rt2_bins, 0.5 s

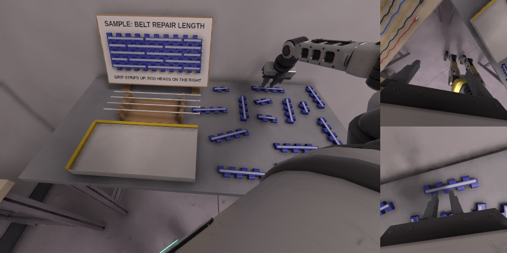R 429 -660 48, 27 -21 -94, -61 -79 0, 26. L 270 300 371, 0 0 -100, 0 -100 0, 110. Base. Head -32 51. Camera 105 -40 483, 54 -33 -78, -53 -85 0

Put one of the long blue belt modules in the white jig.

0 123 123 124 127 129 128 194 128 128 128 128 128 128 0 128 128 128 128 128
